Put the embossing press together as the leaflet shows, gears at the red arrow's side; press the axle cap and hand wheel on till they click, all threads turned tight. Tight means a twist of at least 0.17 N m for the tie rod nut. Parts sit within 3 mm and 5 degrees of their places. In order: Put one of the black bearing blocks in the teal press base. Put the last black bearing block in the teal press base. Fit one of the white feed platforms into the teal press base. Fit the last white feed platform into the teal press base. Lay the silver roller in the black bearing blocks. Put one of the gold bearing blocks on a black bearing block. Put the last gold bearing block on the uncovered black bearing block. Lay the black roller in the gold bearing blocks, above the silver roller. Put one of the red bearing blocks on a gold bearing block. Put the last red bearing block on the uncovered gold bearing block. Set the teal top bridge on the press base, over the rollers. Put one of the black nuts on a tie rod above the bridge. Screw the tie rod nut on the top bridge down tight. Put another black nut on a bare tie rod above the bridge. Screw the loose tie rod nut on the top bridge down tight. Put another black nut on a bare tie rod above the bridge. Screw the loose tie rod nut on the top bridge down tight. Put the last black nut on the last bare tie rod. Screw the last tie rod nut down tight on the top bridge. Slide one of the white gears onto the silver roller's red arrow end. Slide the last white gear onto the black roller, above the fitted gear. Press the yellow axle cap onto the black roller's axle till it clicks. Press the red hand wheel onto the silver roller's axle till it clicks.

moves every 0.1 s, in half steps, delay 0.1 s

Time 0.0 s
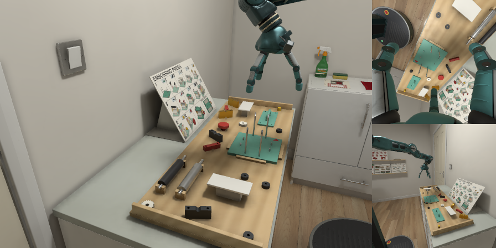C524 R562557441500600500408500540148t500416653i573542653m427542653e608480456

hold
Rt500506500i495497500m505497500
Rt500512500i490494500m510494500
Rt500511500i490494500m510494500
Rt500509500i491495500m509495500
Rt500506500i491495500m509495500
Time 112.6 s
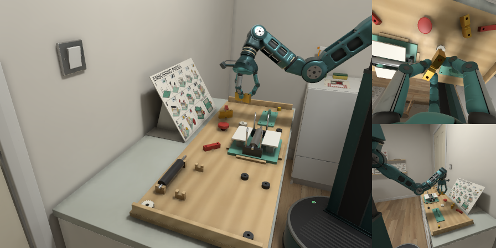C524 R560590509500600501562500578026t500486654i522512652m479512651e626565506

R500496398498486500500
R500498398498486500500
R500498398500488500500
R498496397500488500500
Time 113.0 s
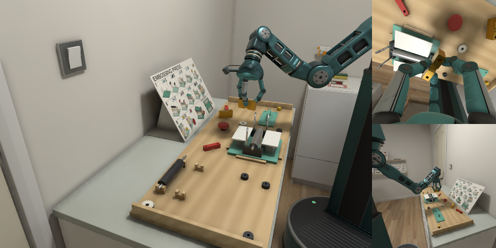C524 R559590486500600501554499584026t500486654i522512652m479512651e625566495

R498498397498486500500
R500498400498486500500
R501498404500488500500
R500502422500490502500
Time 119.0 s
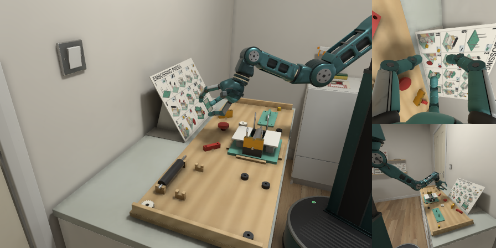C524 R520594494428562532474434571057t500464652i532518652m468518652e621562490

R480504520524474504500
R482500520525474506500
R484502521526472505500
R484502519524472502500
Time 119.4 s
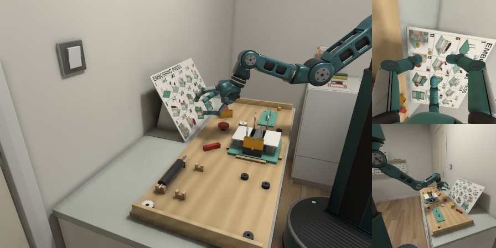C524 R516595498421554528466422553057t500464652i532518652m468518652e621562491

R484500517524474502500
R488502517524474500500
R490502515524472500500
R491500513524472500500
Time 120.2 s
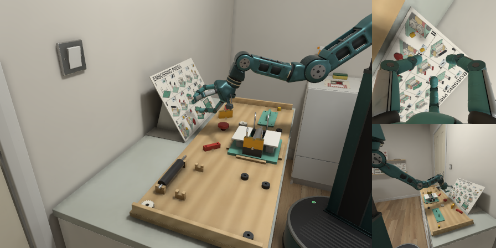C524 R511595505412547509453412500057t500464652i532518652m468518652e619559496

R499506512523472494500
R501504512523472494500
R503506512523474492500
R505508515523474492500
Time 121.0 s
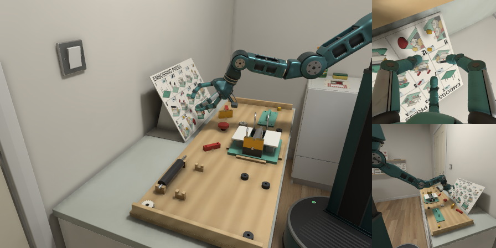C524 R513599510419558490453426451057t500464652i532518652m468518652e617557500

R512508517521472488500
R514508517521472488500
R516508518521474488500
R518510520519474486500
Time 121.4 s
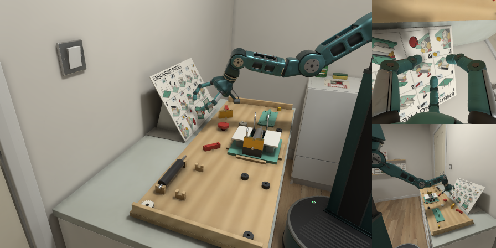C524 R517602514428567484460440431057t500464652i532518652m468518652e617556502

R520510522520474484500
R522510524520474484500
R522510522520474484500
R524508524520474484500
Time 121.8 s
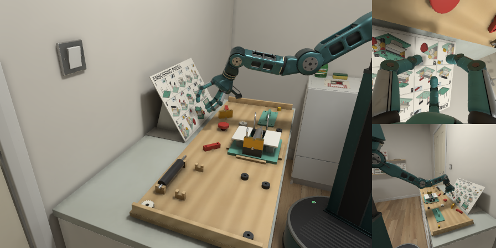C524 R521604519438577481468454417057t500464652i532518652m468518652e616555503

R526508527518474482500
R528508527518474482500
R527510529518474482500
R529510529518474480500
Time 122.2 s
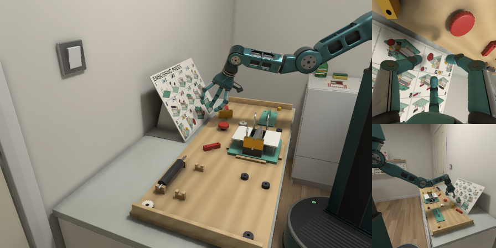C524 R528606525455588482483472406057t500464652i532518652m468518652e615553506

R531508531518476480500
R531510533518476480500
R533510533516476477500
R533508535516476477500
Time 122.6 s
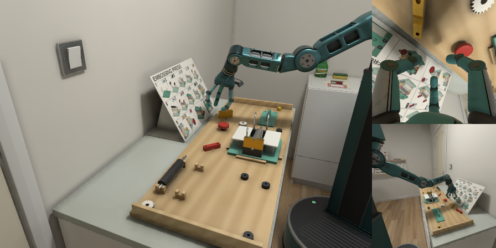C524 R535609533474596488498487401057t500464652i532518652m468518652e615552508

R533508535516476477500
R535510538514476475500
R535510538514478477500
R529508531512480481500
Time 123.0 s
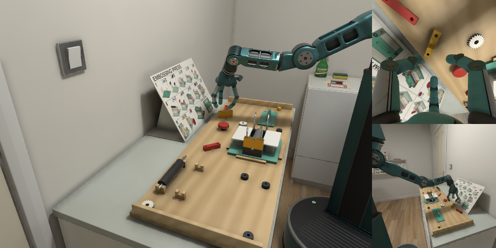C524 R542611540491599494513496401057t500464652i532518652m468518652e614550509

R524508524510484485500
R513504513507492491500
hold
hold
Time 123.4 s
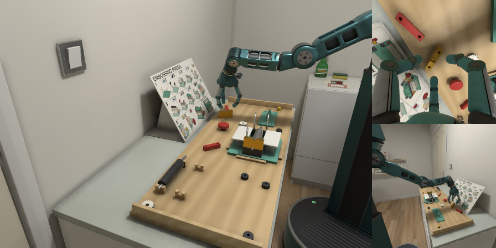C524 R547612545500600500522500402057t500464652i532518652m468518652e614550510

hold
hold
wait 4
R500514500
R500528500
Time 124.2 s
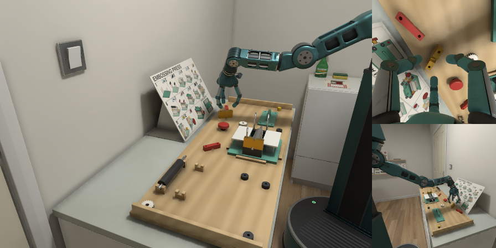C524 R547612545500600500522500402057t500464652i532518652m468518652e614550510

R500536500498500500500
R500538498
R502530500
R500520500
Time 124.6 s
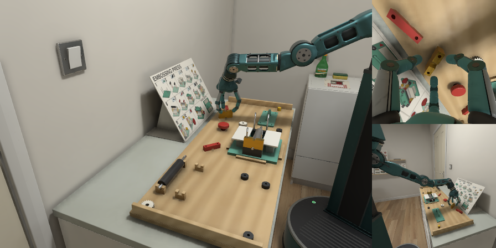C524 R547620545501600499522499402057t500464652i532518652m468518652e612547511

hold
hold
R500500500
hold
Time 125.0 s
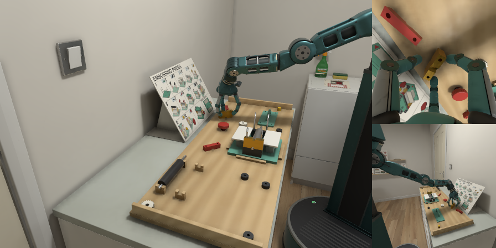C524 R547622545500600499522499402057t500464652i532518652m468518652e612546511

Rt500510500i492495500m508496501
Rt500508503i492496501m507496501
Rt500508503i492495501m508496501
Rt500508503i493496500m507496500
Rt500512499i494496499
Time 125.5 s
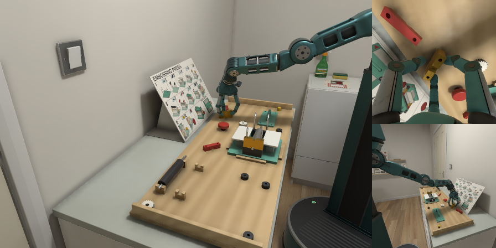C524 R547622545500600499522499402042t500471655i525515653m474515653e612546511

Rt500514498i491495498m508495498
Rt500516496i491495497m509495497
Rt500515496i492495497
Rt500517494
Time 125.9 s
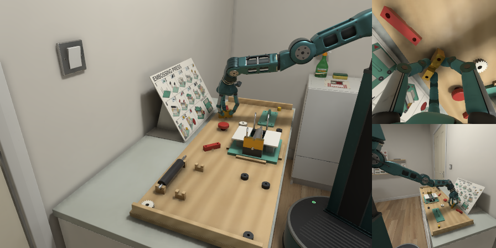C524 R547622545500600499522499402025t500483655i519511653m480512653e612546511

Rt500519492i494497497
Rt500522489i495497497m506497497
Rt500524486i496498497m505497497
Rt500525486
R500496500
R502480500
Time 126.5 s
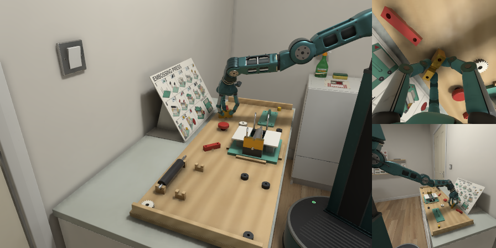C524 R547622545500600500522500402025t500485655i520512652m480512652e612546511

R510462505500502500500
R530452517500508500500
R553444531500514500500
R572446541500518500500
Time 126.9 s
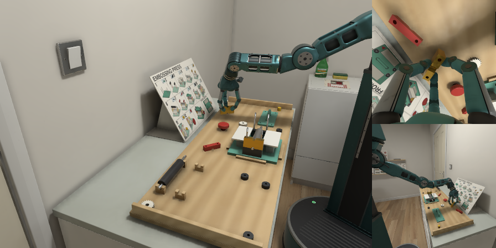C524 R551614547500600500518500402025t500485655i520512652m479512652e619556512

R582448548500520500500
R586452550500520500500
R586452550500520500500
R586452550500522498500
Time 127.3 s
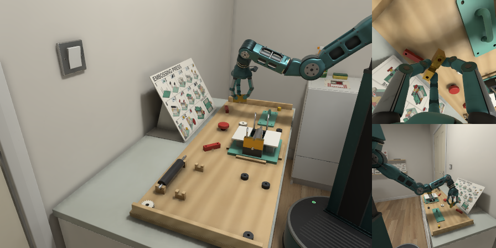C524 R569603558499600500503500400025t500485655i520512652m479512652e630565516

R586450550500522498500
R584450550500520498500
R582452550500520498500
R572460543500518498500
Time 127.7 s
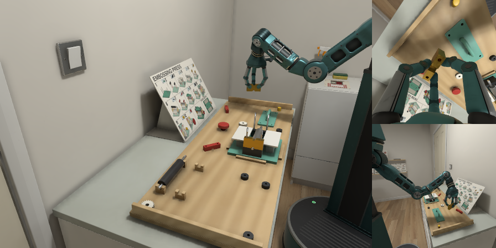C524 R588593568499600500488500401025t500485655i520512652m479512652e636568522

R557468534500514498500
R530480519500508500500
hold
R500498500
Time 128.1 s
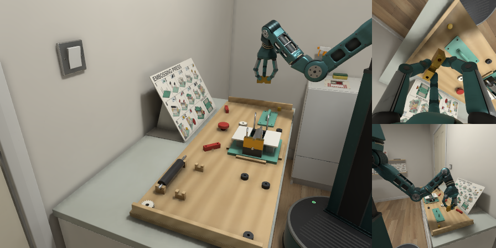C524 R598588574499600499479499402025t500485655i520512652m479512652e638568525

R500498500500500498500
R500498500
hold
hold
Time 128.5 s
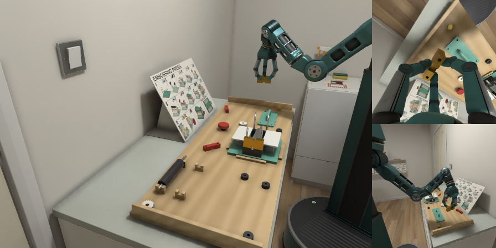C524 R597588574500600499479499402025t500485655i520512652m479512652e638567525

B500500508
B500500521
R500498498 B500500536
B500500549
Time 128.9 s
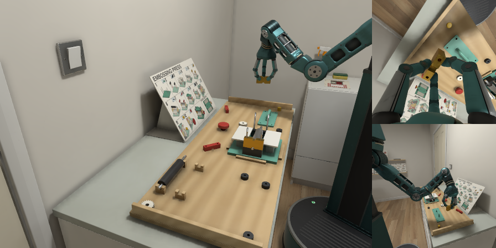C524 R595588570500600499483499401025t500485655i520512652m479512652e637567522

R500498496 B500500560
B500500567
R500498498 B500500571
B500500571
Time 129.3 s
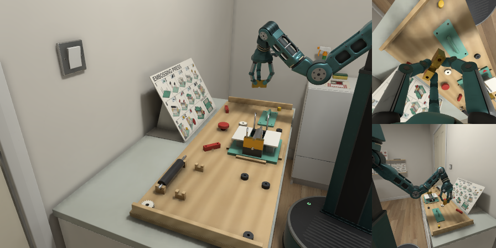C524 R585588552500600499499499400025t500485655i520512652m479512652e635567512

B500500568
B500500562
B500500554
B500500542
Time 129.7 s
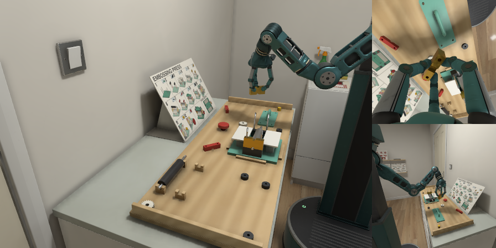C524 R578588527500600500520500402025t500485655i520512652m479512652e634567499

B500500528
B500500514
R502498504 B503500503
B510500499
